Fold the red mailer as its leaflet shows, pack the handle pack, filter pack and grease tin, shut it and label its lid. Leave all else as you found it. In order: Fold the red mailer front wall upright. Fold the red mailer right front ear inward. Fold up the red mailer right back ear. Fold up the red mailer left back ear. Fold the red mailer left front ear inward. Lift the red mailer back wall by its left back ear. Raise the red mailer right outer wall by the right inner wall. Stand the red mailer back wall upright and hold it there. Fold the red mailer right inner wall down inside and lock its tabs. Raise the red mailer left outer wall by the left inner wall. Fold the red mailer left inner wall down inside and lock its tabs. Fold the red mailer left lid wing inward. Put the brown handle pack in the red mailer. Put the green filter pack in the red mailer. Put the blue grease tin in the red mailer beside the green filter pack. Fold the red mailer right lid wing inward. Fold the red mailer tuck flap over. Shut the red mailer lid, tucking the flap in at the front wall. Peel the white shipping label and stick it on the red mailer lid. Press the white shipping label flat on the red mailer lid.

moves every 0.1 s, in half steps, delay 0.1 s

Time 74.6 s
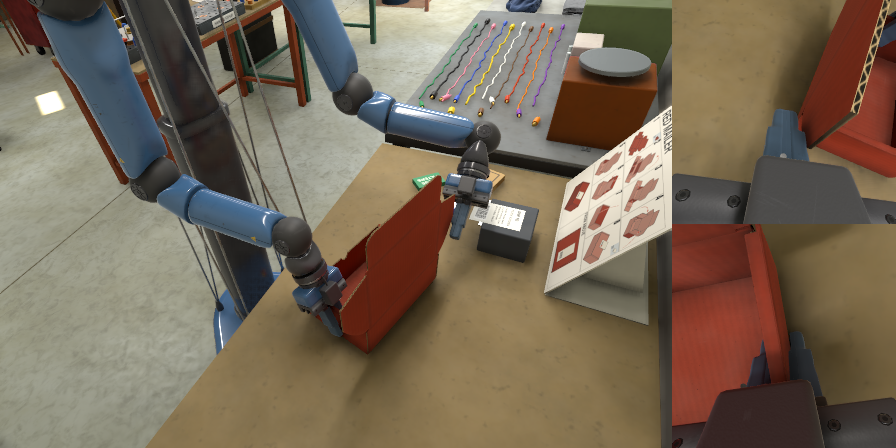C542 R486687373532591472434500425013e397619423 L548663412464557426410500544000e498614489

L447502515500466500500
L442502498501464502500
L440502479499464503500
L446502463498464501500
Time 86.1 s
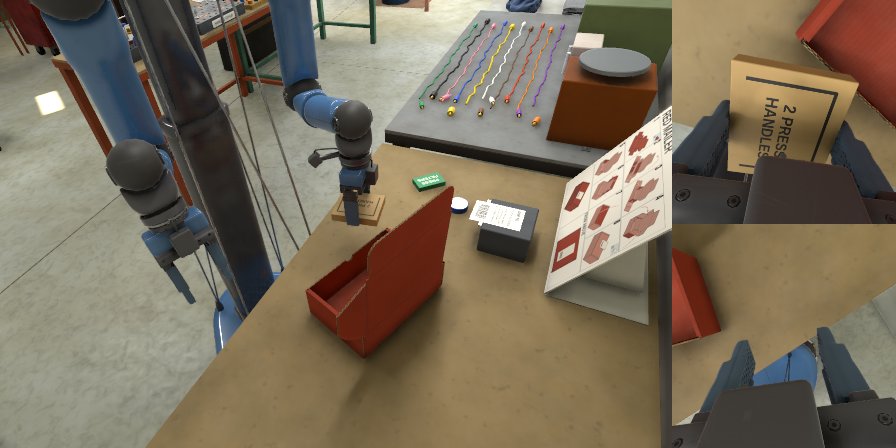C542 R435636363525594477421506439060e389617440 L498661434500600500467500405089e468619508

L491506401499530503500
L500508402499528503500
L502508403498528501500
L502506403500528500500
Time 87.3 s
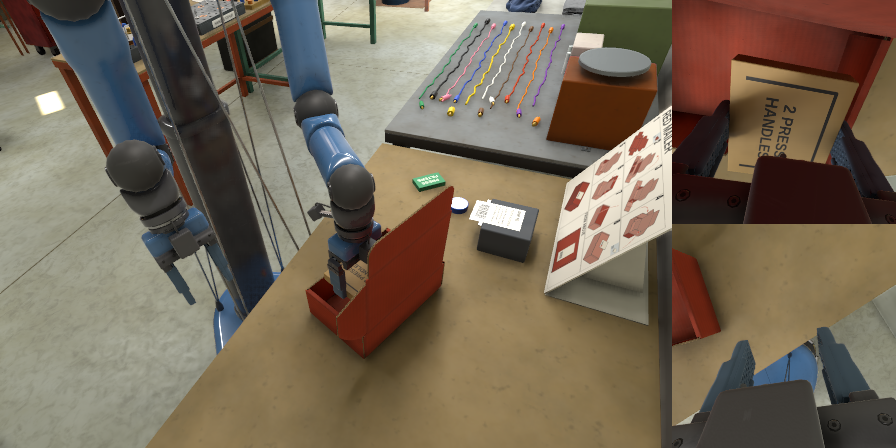C542 R435636362525594477421506439060e389617440 L497664387500600499427499431089e479611465

hold
L500520500
L501556502
L502580504
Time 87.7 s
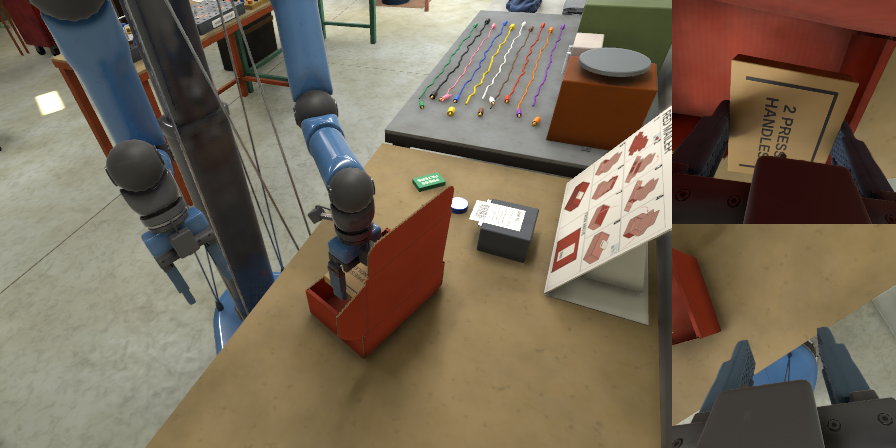C542 R435636362525594477421506439060e389617440 L497668387500600500427500432089e479611465

L502586504
L501572502
L500546500
L500526500
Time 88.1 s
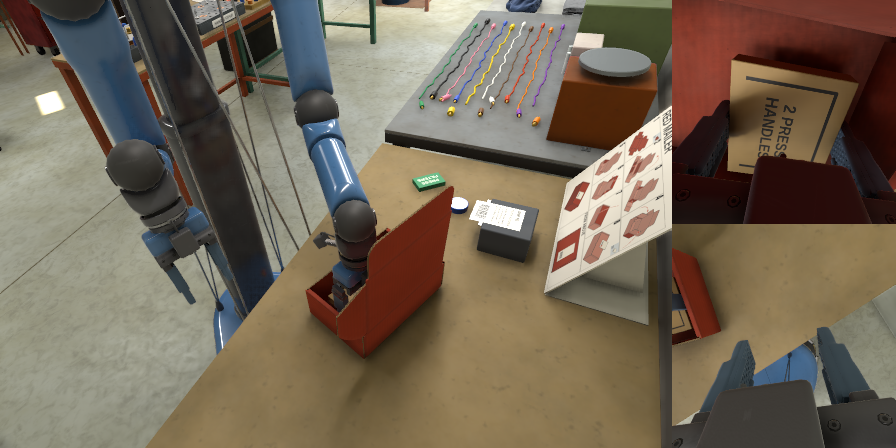C542 R435636362525594477421506439060e389618440 L497685388500600500427500431089e479611464

L500522500
L500516500500500500505
L500506500
hold
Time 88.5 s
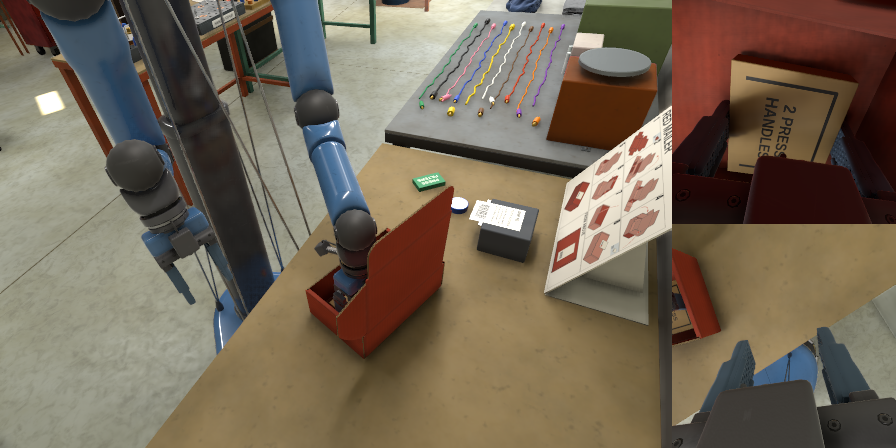C542 R435636362525594477421506439060e389617440 L497690387500600500427500431089e480610463

hold
hold
hold
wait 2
L500466500
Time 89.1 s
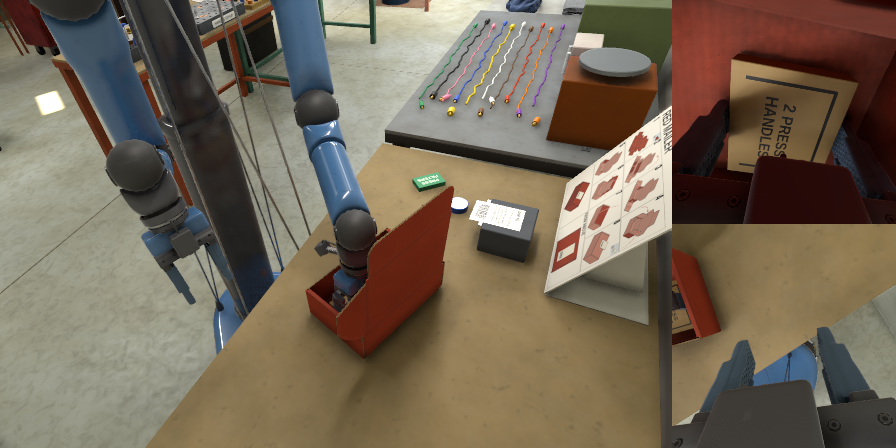C542 R435636362525594477421506439060e389617440 L497689387500600500427500431094e480610463

L500432500
L499420503
L499420503
L500420500
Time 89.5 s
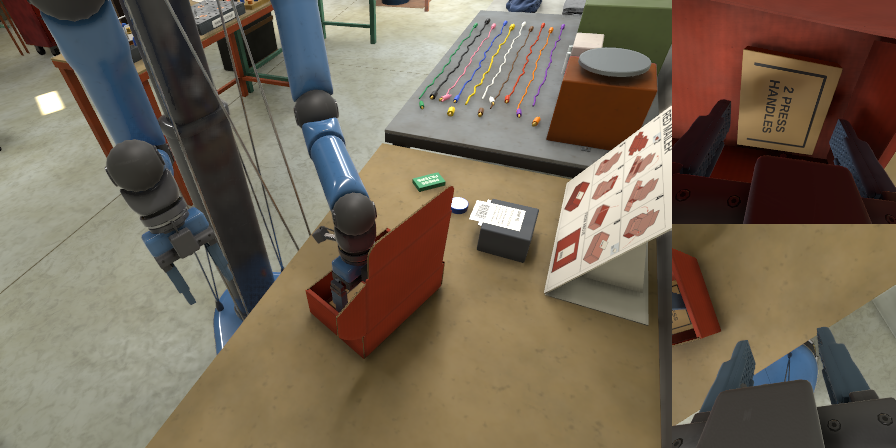C542 R435636362525594477421506439060e389617440 L497678387500600499427499431094e479611465

L501426506500498500497
L501454541500490500500
L500486579503482501500
L500500598503478501500
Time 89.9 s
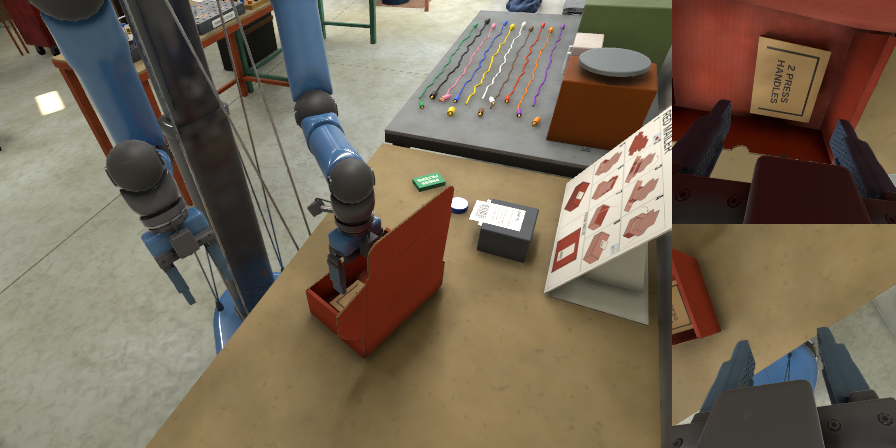C542 R435636362525594477421506439060e389617440 L497663391500600499429499429094e478613469

L501500600500476500500
L502500598500476500497
L504502597502476499500
L510504594502476499497
